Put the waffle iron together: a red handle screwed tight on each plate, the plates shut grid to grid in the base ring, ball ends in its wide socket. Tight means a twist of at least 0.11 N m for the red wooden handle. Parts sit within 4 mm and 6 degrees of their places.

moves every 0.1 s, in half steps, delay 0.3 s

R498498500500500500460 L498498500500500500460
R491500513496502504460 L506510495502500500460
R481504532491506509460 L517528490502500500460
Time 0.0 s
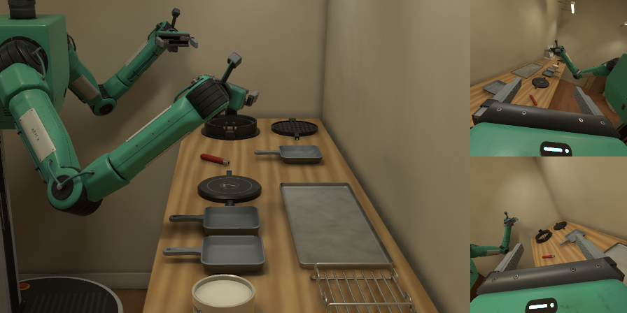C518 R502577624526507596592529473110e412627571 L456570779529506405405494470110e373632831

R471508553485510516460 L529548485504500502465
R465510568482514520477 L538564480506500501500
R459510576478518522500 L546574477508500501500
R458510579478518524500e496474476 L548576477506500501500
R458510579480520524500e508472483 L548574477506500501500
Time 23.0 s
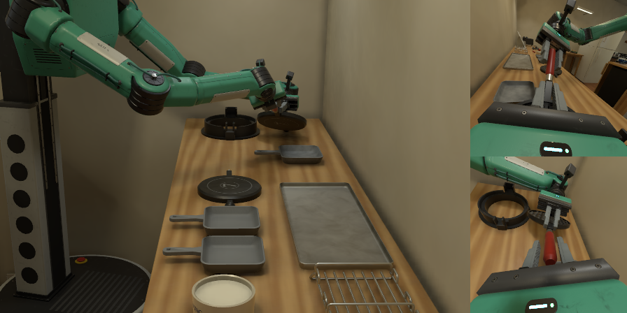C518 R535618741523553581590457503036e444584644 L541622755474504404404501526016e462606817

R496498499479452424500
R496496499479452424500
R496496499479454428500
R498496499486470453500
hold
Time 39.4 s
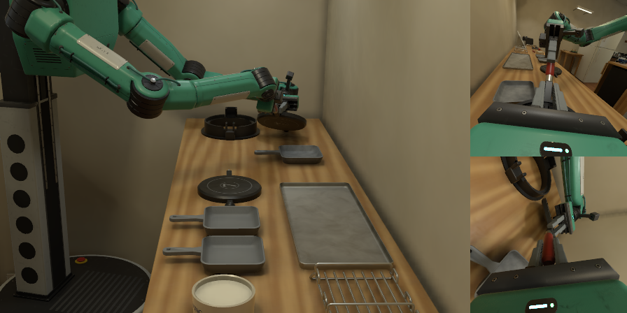C518 R536617742523553582522415548020e444587647 L541622755474504404404501526016e462606817

R494498498523556590500
R495498496523556590500
R494498498521556589500
R494498498523556590500
R494498498523556590500
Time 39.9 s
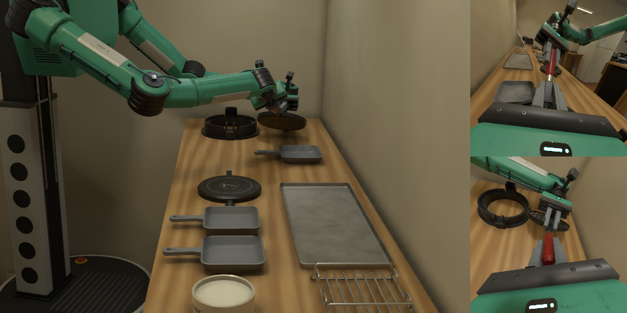C518 R535617742522552582594465497020e444585646 L541622755474504404404501526016e462606817

R494498498523556590500
R494498498523556590500
R494498498523554590500
R495498496523556590500
R494498498523556590500
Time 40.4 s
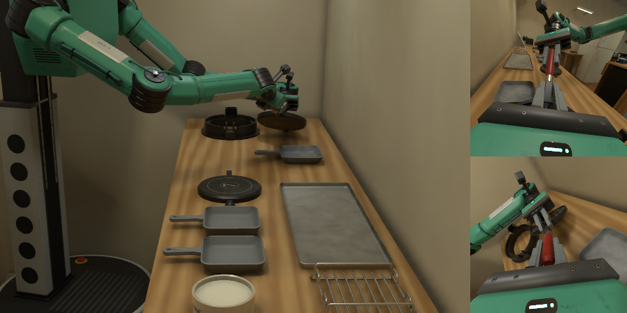C518 R535617742523552582575545451020e445583644 L541622755474504404404501526016e462606817

R494498498523554590500
R496498499523554590500
R496498499523554590500
R496498499523554590500
R494498498523554590500
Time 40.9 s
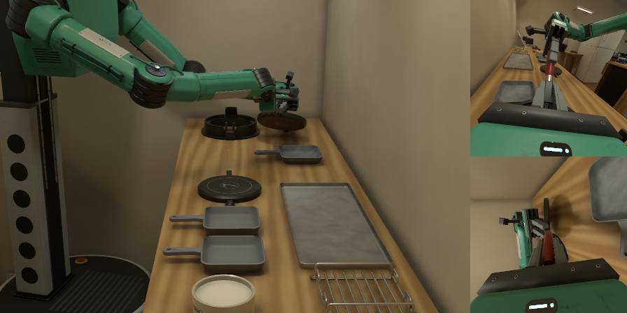C518 R535617742523552582490585449020e447579643 L541622755474504404404501526016e462606817

R494498498525556590500
R494498498525556590500
R497498497523556590500
R497496497523554590500
R497498497523556590500
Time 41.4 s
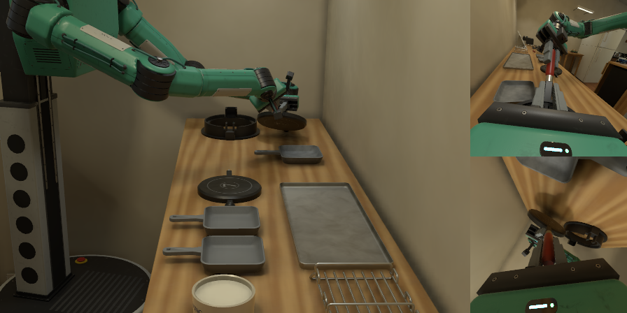C518 R536617742523552582414551491020e448574641 L541622755474504404404501526016e462606817

R495498496523556590500
R495498496523552583516
R495498496514534553500
hold
hold
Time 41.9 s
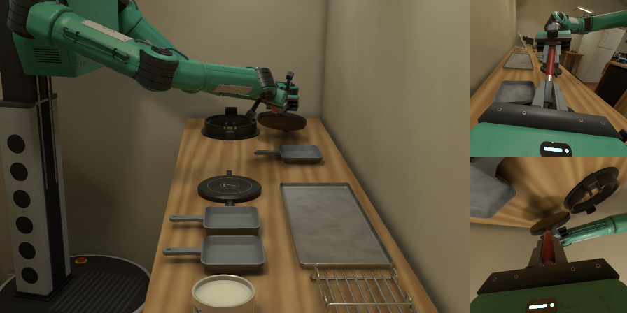C518 R536617742523552582414472542020e451568641 L541622755474504404404501526016e462606817

R497498501498496493500
R497496501490476465500
R496496501482456433500
R496496499477446415500
R496498499476444412500
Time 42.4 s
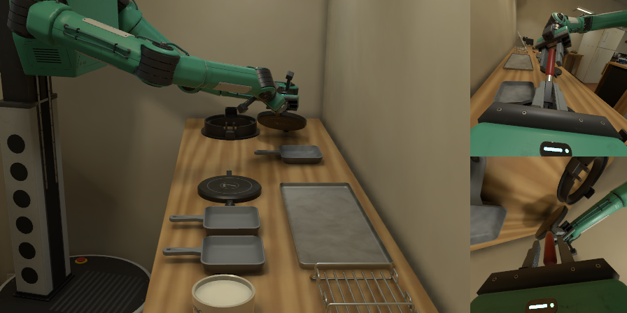C518 R536618742523553582429452551036e451565640 L541622755474503404404501526016e462606817

R496496499477444410500
R496496499477444410500
R494496498476444412500
R496496501476444412500
R496496501475444410500
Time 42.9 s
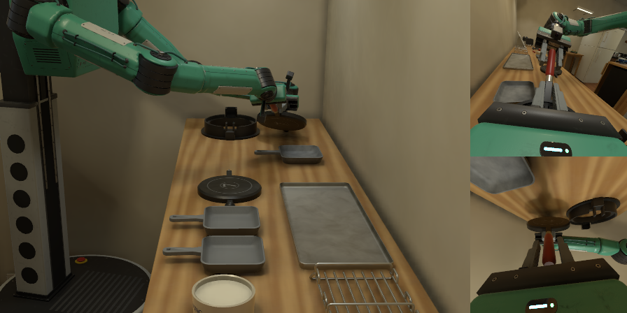C518 R536618742522552582403521512036e449572641 L541622755474504404404501526016e462606817

R496498499475444410500
R494498498476444412500
R494498498477442410500
R496496499477444410500
R496498499476444412500
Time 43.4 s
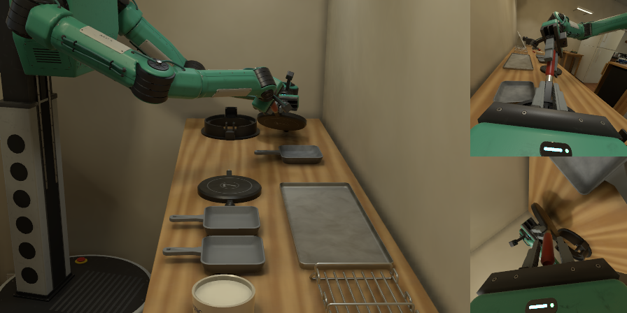C518 R535617742522553582454580461036e448577642 L541622755474504404404501526016e462606817

R496496499476444412500
R496498499477444410500
R497498497477444410500
R497496497475444410500
R496498499474444412500
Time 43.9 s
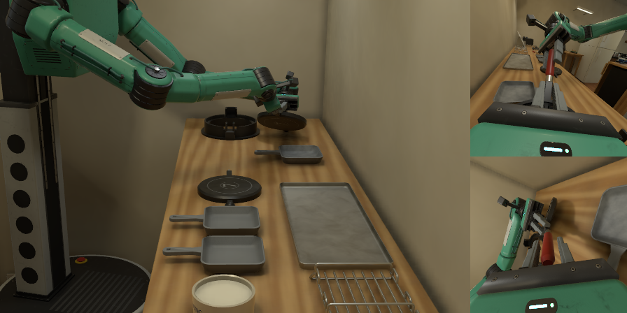C518 R535617742522553582546569443036e446581644 L541622755474504404404501526016e462605817

R496498499476442412500
R498498499476442412500
R498496499477444410500
R498496499477444410500
R496496499475442410500
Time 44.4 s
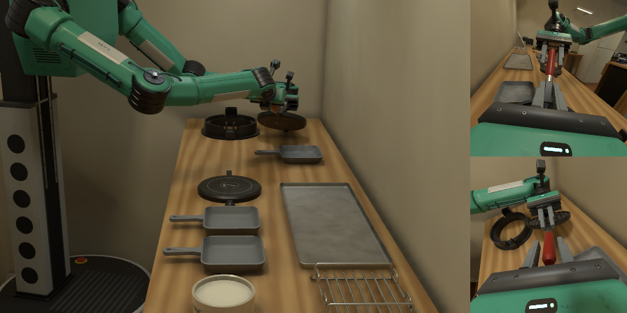C518 R535618742522554582596505471036e445584645 L541622755474504404404501526016e462605817

R496496499475442410500
R498498499476444412500
R498498499476444412500
R498496499477446417500
R497496497486466447500
